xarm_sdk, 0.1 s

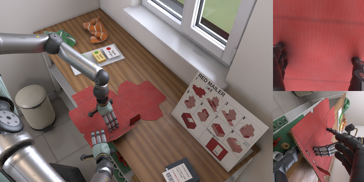R 382 -173 79, 30 83 -48, 15 45 88, 75, tips 0 -49 145, 23 44 147, 0 44 147, -23 44 147. L 492 -37 14, 0 -2 -100, -5 100 -2, 126, tips 0 82 141, 23 -78 144, 0 -78 144, -23 -78 144. Base. Camera 177 -777 1176, 37 53 -76, 82 -58 0
right.set_servo_cartesian([381.7, -172.6, 78.6, 118.4, 0.5, 160.1])
right.set_gripper_position(505)
right.move_thumb(0.0, -48.6, 144.9)
right.move_index(23.0, 44.3, 146.7)
right.move_middle(0.0, 44.1, 146.8)
right.move_ring(-23.0, 44.2, 146.5)
left.set_servo_cartesian([491.5, -37.2, 13.9, -179.1, 0.0, -177.4])
left.set_gripper_position(850)
left.move_thumb(0.0, 82.5, 141.0)
left.move_index(23.0, -77.9, 144.1)
left.move_middle(0.0, -77.9, 144.2)
left.move_ring(-23.0, -77.9, 144.1)
base.move(0.0, 0.0, 0.0)

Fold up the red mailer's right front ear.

right.set_servo_cartesian([380.3, -135.1, 88.9, 118.1, 0.3, 160.4])
right.set_gripper_position(500)
right.move_thumb(0.0, -47.3, 145.1)
right.move_middle(0.0, 44.6, 146.8)
left.set_servo_cartesian([490.5, -35.4, 4.1, -178.3, -0.2, -177.5])
left.move_thumb(0.0, 70.5, 145.9)
left.move_index(23.0, -73.0, 146.0)
left.move_middle(0.0, -73.0, 146.1)
left.move_ring(-23.0, -73.1, 146.0)
